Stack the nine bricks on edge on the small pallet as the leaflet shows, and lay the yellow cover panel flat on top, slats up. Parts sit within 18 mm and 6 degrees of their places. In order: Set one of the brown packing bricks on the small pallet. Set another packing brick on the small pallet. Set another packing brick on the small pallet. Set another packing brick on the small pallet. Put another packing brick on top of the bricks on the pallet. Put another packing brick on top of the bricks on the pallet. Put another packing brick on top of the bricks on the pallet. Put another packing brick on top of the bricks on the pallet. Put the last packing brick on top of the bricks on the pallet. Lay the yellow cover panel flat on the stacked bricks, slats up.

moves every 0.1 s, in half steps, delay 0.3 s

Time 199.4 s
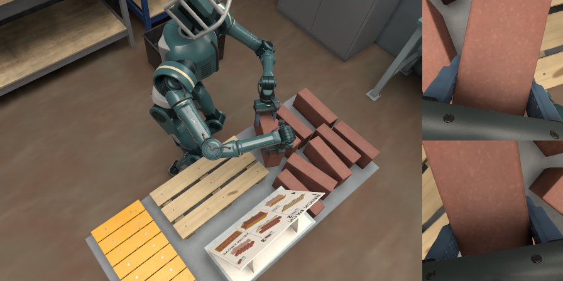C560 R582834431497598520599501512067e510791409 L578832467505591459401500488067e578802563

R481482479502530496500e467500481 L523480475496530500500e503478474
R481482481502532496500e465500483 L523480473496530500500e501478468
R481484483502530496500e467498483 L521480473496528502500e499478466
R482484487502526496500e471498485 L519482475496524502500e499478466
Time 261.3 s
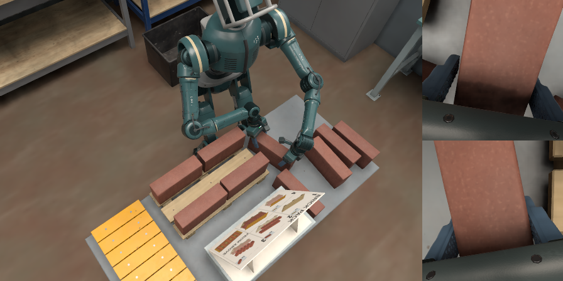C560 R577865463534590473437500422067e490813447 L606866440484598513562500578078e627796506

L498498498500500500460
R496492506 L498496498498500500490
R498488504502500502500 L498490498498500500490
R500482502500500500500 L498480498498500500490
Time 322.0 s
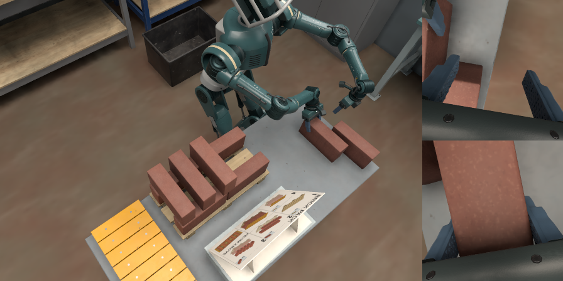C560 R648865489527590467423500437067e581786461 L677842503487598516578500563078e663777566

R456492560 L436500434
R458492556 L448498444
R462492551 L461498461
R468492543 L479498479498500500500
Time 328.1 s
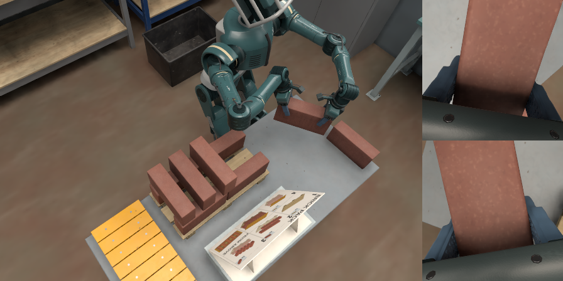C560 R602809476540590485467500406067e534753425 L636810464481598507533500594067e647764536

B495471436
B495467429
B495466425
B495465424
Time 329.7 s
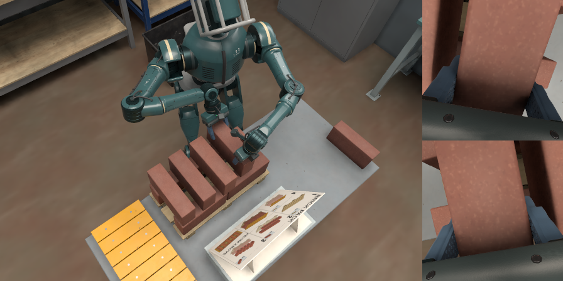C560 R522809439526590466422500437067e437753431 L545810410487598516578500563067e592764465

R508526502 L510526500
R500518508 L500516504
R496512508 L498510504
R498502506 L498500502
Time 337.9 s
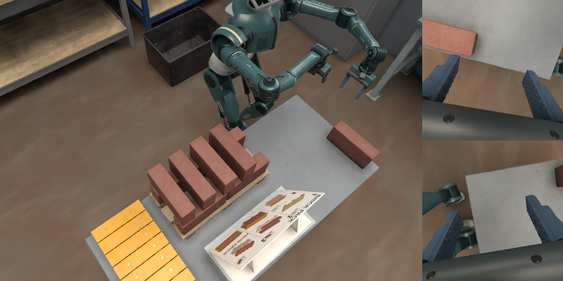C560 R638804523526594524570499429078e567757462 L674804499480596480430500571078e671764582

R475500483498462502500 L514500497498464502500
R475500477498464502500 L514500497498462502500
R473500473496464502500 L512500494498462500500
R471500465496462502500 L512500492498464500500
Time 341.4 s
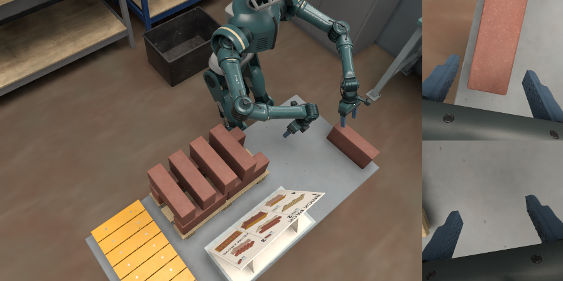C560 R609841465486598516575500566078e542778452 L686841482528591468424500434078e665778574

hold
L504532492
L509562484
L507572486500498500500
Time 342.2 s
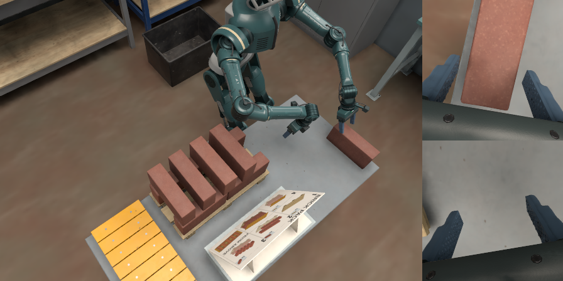C560 R609841465486598516575500566078e542778452 L687852480528591469425500434078e662783570

L500546500
L500528502
L500510500
hold
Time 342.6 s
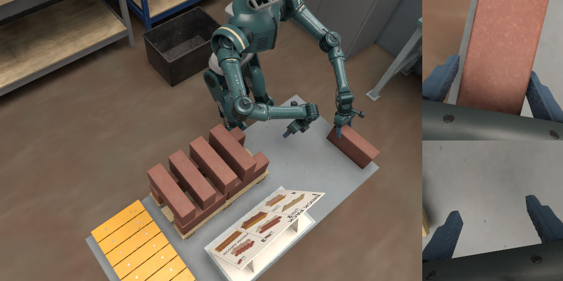C560 R609841465486598516575500566078e542778452 L687862479528591469425500434078e658789567

hold
L500500500500500500460
L500500500500500500460
L500500500500500500460
L504500504500500500460
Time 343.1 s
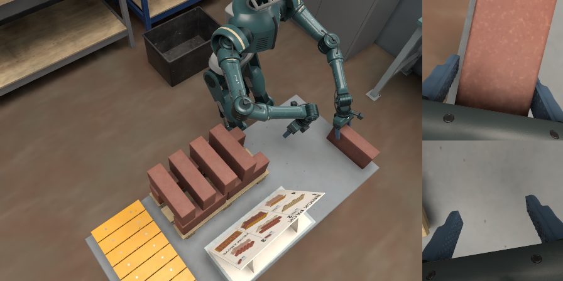C560 R609841465486598516575500566078e542778452 L687865479528591469425500434078e656791566

L502498504500500500490
L496496506500498502490
L488492512500496502490
R498498502 L473490517500492502500
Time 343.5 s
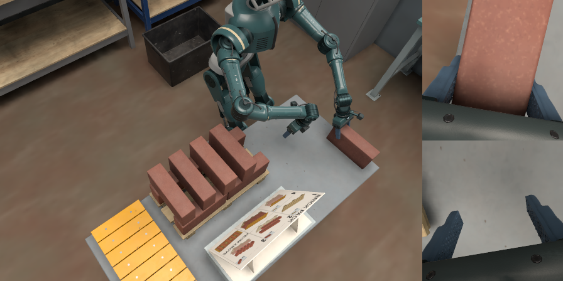C560 R609841465486598516575500566078e542778452 L687865479528591469425501434067e656791566

L459490523500488502500
L447490526500488502500
L439490528500488502500e521486521
Re500496500 L433490528500490504500
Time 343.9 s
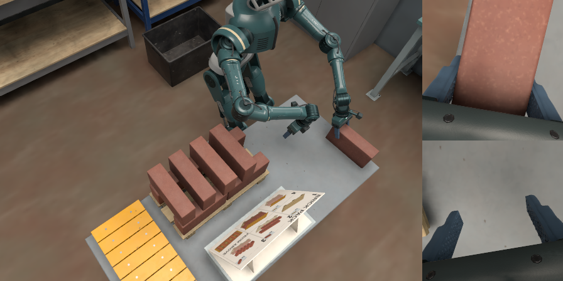C560 R609841464486598516575500566078e542778452 L685865481529591469426501433067e658791568

L431490527500490504500
L429490527500490504500
L429490527500490504500
L429490527500492504500
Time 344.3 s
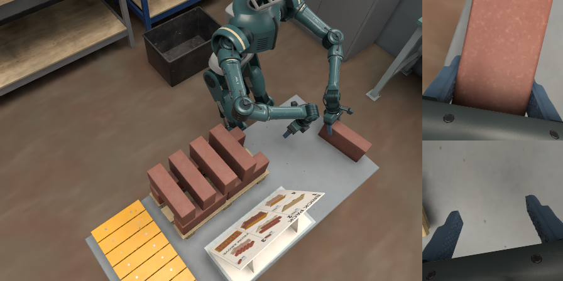C560 R609841465486598516575500566078e542778452 L675865486533590472433501426067e662789573

L429490527500494504500
L429490529500494504500
R502498504 L429490527500494504500
R525498519500494500500 L429490527500494504500
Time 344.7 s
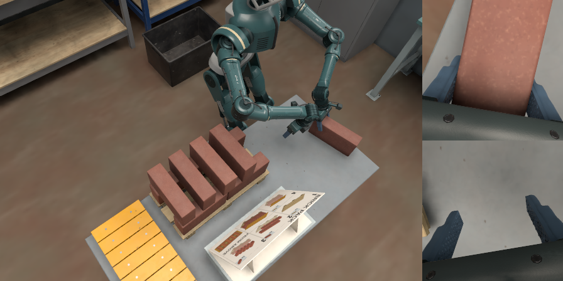C560 R609841465486598516575500566078e542778452 L662865492535590474439501421067e663789575

R553498538500488500500 L429490527500494504500
R576498555500482500500 L429490529500496504500
R586498561498480498500 L429490529500496504500
R590498565498478498500 L429490527500496504500
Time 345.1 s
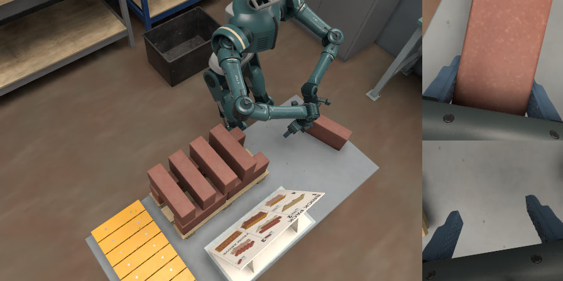C560 R613841467485598516573500568078e548778454 L648865499536590476444501417067e662792575

R592498565498480498500 L429490527500496504500e491504486
R592498565500480498500 L429490527500498504500
R588498563500480498500 L429490527500498504500
R574498553500482500500 L431490527500498504500
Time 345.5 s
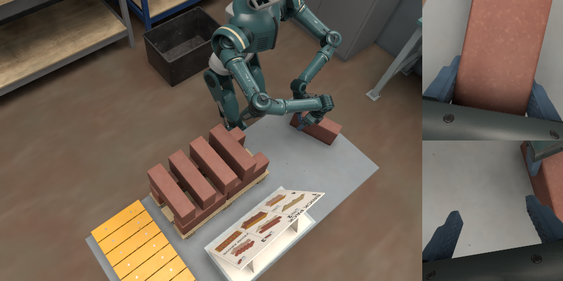C560 R628841478484598514564500577078e563779460 L637865504537590478447501415067e660794574

R555500540498488500500 L437490524
R527500521498494498500 L451490518500500504500
R508498506 L464490513
L476490507
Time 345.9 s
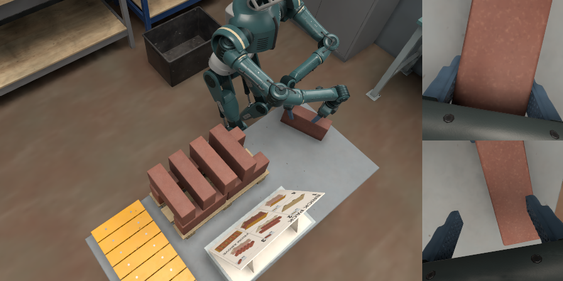C560 R648841492481598511552500586078e585779478 L624865510538590479450501413067e657797570

L482490503
hold
hold
R498526504
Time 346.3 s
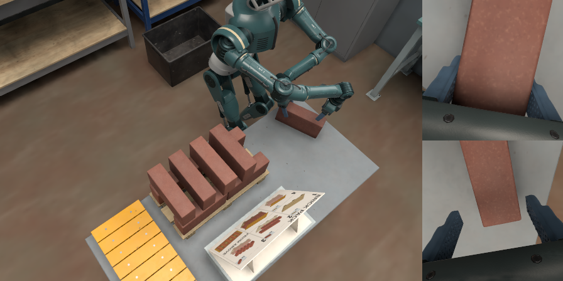C560 R650841493482598510550500587078e586779479 L619865512538590479450501413067e655798570

R498552508
R496562510500498500500
R498554508
R498548504
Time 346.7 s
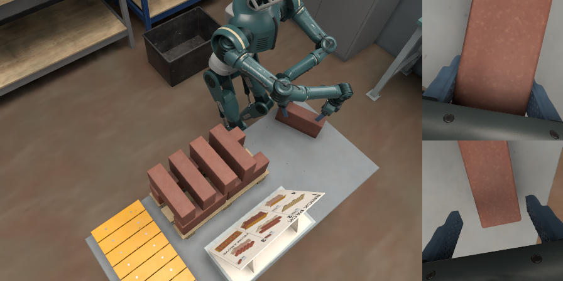C560 R650844494482598510550500586078e586779479 L619865512538590479450501413067e655798569

R498544502
R498542500
R500540500
R500538500
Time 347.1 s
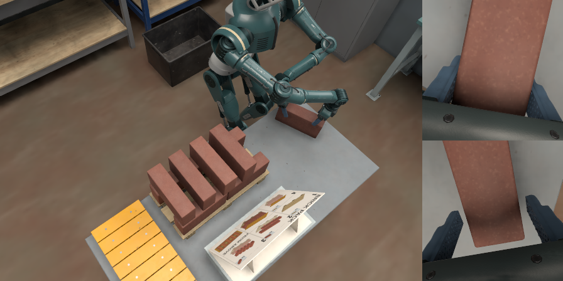C560 R650856495482598510550500587078e586785482 L619865512538590479450501413067e655798569

R500536502
R498522502
hold
hold
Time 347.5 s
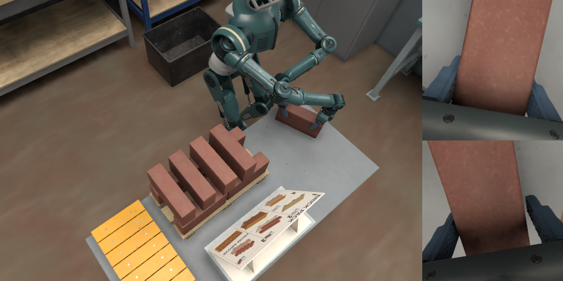C560 R649864495482598510550500587078e587790485 L619865512538590479450501413067e655798569

hold
R500498500
hold
R500498500500500500460
R498498500500500500460
R498498502500500500460
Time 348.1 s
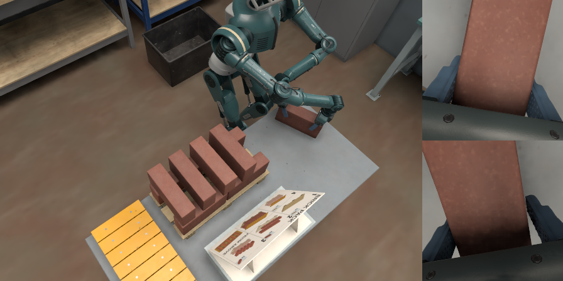C560 R649866495482598510550500587078e587791486 L619865512538590479450501413067e655798569

R500500502500500498460
R500500504500500500490
R500500502500500500490
R500496502500500500490 L490488500
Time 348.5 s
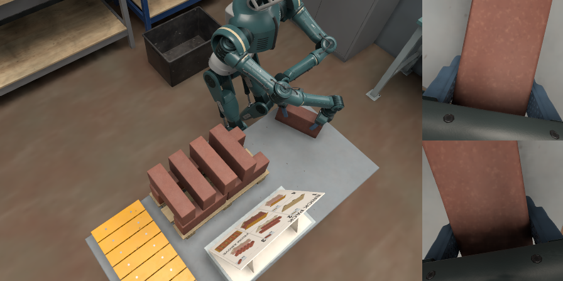C560 R649866494482598510550500587067e587791486 L619865512538590479450501413067e655798570

R500488502 L496486500500500502500
R500476504 L500476498500500500500
R500458504 L500460498
R500432502 L500434496
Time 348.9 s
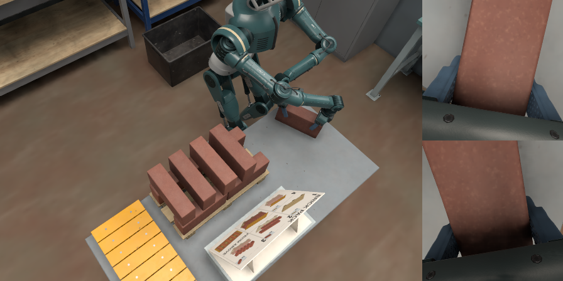C560 R649866494482598510550500587067e587791485 L619865512538590479450501413067e655798570

R498410500 L500412494
R496384490498506500500 L498390494498506498500
R491380480498514500500 L500384492498514498500
R485382471498522500500 L498386490498522498500e520436497
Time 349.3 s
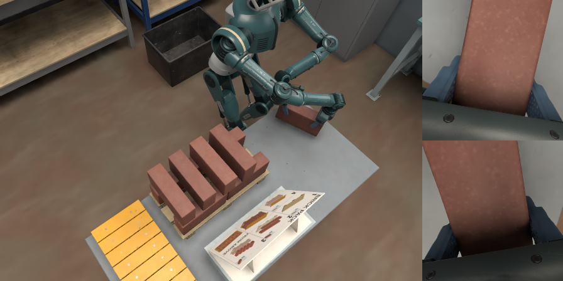C560 R649860494482598511549500587067e586789483 L619858512538590479450501413067e656796569

R479390467500524500500 L496392488500524500500e516438497
R479390465500524500500 L497392486500524500500e512438496
R477390467500524500500 L497392486498524498500e510440498
R479394469500522500500 L498396488498522498500e512440502
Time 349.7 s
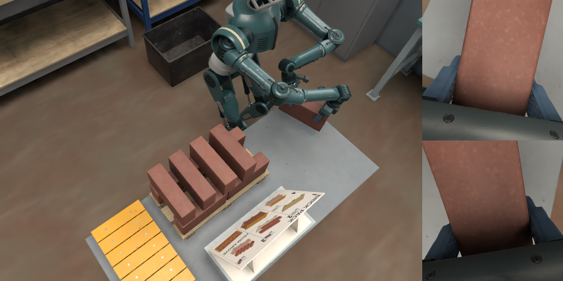C560 R647839490484598512559500581067e582779475 L618838511535590475441501419067e660786568

R479400473500520500500 L498402488498520500500e508448502
R483416479500516502500e488474488 L498416490498518500500e506458502
R485432485500512500500e486462489 L498432492498512498500e504460500
R490452492500508500500 L498454494498508498500
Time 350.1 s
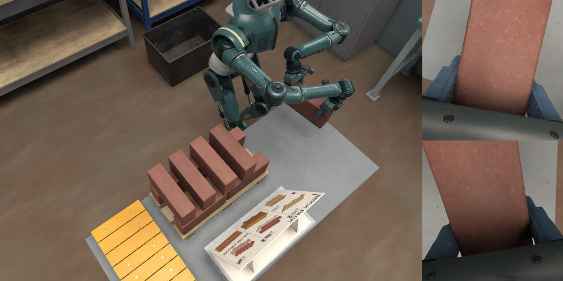C560 R642818481486598515573500569067e575768467 L618817508530591470427501431067e662772568

L500470496
hold
hold
L498484500 B500499500
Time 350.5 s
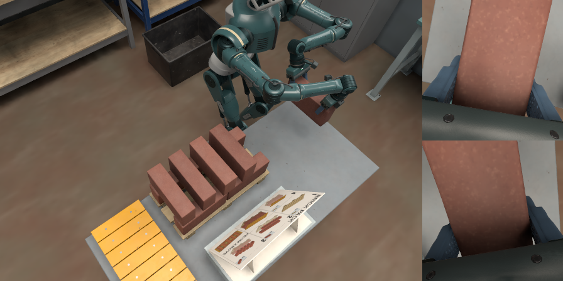C560 R641810478488598515577500564067e572764465 L618809506528590467423501436067e663767569

B499496500
B498493500
B497489500
R496484504 B496485500
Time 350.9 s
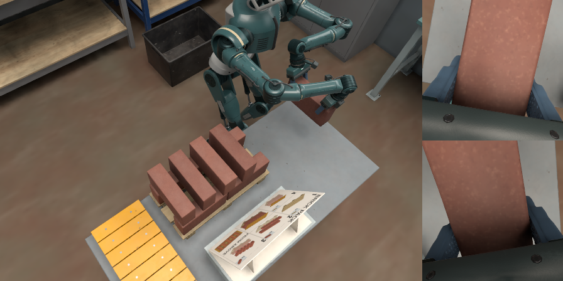C560 R641810478488598515577500564067e572764465 L618810506528590467423501436067e663768569

B495481500
B495478500
B494475500
B493472500
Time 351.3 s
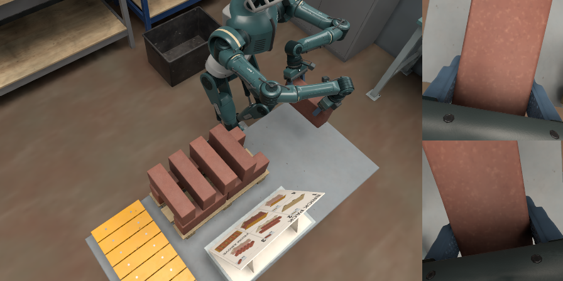C560 R635810475488598515577500564067e567764461 L612810503528590467423501436067e657768565

B492470500
B491467500
B491465500
B490463500
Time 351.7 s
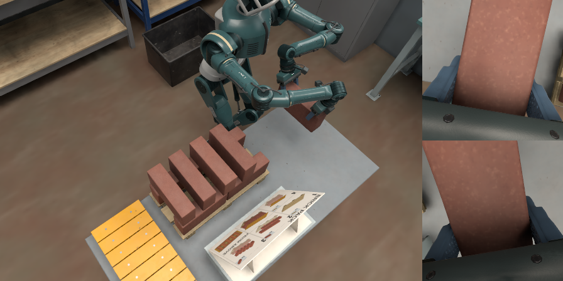C560 R627810469488598515577500564067e560764456 L604810497528590467423501436067e651768560

B490462500
B490461500
B490460500
B490459500
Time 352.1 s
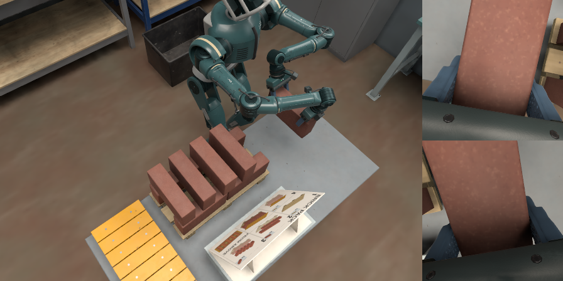C560 R614810460488598515577500564067e548764448 L592810488528590467423501436067e638768551

B489460500
B489460500
B490461500
B491462500
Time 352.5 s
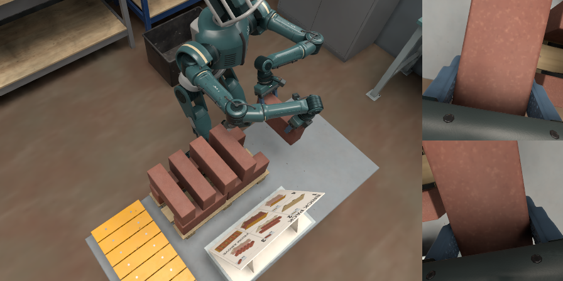C560 R598810449488598515577500564067e530764435 L576810477528590467423501436067e621768539

B491464500
B491466500
B491468500
B492471500
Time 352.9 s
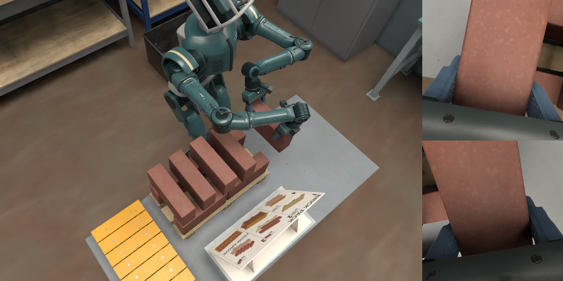C560 R586810440488598515577500564067e520764428 L564810468528590467423501436067e610768532

B493474500
B494476500
B495479500
B496483500
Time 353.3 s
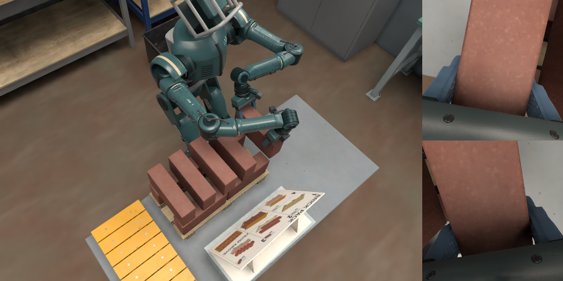C560 R575810433488598515577500564067e508764420 L552810461528590467423501436067e599768524

B497487500
B497491500
B498494500
hold
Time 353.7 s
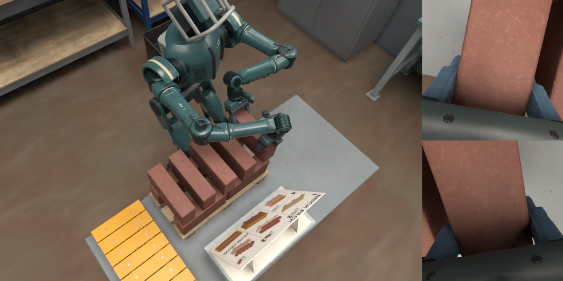C560 R568810427488598515577500564067e500764414 L545810455528590467423501436067e590768517

hold
hold
hold
hold
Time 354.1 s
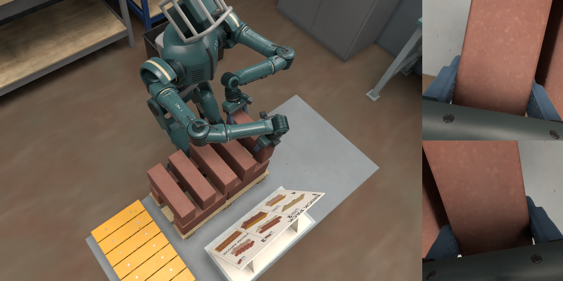C560 R566810426488598515577500564067e498764413 L544810454528590467423501436067e589768517

R500508504 L500506500
R502530506 L502528502
R500538506502500502500 L502536502
R500526504 L500524500
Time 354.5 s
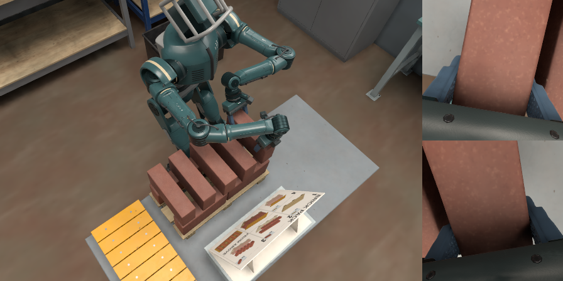C560 R567811427488598515577500564067e499764413 L544811454528590467423501436067e589768517

R498516504 L498514500
R498510504 L498508500
R498500504 L498498500
hold
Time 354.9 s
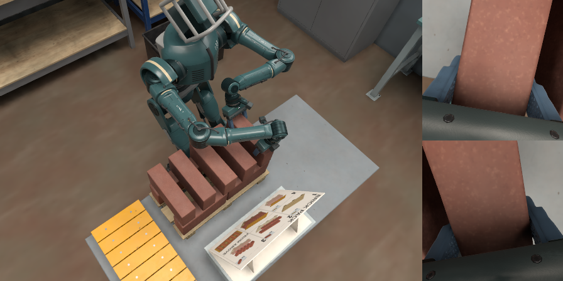C560 R567821427487598515577500564067e499769413 L544820455528590467423501436067e589773518

hold
R498506506500500500511 L500504500498500500511
hold
hold
hold
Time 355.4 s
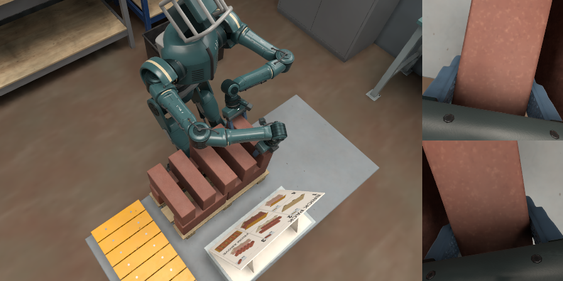C560 R567822427487598516577500564067e499769413 L544820455528591468423501436067e589773517

R500492498 L500488500
R500466500 L500466502
R500442502 L500442500
R498428500 L500428500
